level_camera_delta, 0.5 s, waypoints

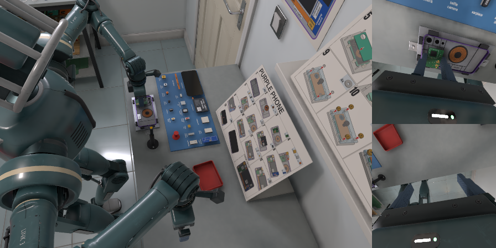R 8 723 218, 0 100 0, 22 0 -98, 110. L -162 969 789, 0 100 0, 22 0 -98, 33. Base. Camera 1004, 3 82 57, 100 -4 0

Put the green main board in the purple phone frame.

L500510500501501500498 B500500500
